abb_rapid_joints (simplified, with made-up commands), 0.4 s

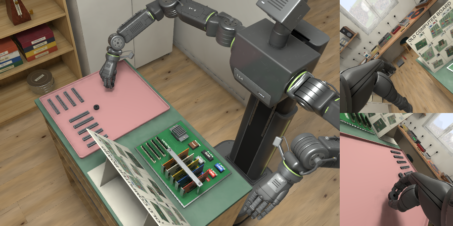R joints 89 83 -114 80 125 -38 -53, 478 -502 48, 0 -1 -100, 88 48 -1, 19, tips 13 24 105, 20 56 105, 5 55 105, -9 35 51, -18 34 46. L joints 144 74 -123 107 90 -73 32, 500 363 341, 0 0 -100, -100 0 0, 81, tips 13 10 103, 18 -89 104, 3 -90 105, -11 -90 102, -24 -88 86. Torso joints 757. Base. Camera 970 502 1202, -41 -48 -78, -79 61 4
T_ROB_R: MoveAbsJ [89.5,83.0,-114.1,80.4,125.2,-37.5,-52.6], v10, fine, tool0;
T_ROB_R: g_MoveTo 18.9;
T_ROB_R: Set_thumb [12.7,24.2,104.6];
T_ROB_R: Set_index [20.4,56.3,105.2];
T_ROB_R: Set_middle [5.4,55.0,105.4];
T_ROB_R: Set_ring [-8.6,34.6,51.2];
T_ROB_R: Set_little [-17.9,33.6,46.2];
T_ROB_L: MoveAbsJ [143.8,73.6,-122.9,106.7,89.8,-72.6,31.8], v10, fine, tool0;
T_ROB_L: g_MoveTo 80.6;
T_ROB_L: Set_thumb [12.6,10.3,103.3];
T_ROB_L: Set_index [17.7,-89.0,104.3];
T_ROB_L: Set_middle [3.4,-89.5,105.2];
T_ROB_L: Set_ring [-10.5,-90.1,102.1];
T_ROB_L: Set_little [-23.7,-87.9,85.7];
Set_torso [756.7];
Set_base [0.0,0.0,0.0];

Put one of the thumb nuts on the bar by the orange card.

T_ROB_R: MoveAbsJ [91.5,77.2,-111.3,94.0,119.1,-43.2,-52.1], v300, fine, tool0;
T_ROB_R: g_MoveTo 4.0;
T_ROB_R: Set_thumb [12.8,31.3,102.8];
T_ROB_R: Set_index [19.7,52.7,104.4];
T_ROB_R: Set_middle [5.3,52.0,104.4];
T_ROB_R: Set_ring [-8.6,35.3,49.4];
T_ROB_R: Set_little [-17.3,33.5,46.6];
T_ROB_L: MoveAbsJ [143.7,73.7,-123.0,106.8,89.6,-72.4,31.9], v10, fine, tool0;
Set_torso [758.2];
Set_base [0.0,-0.1,0.0];
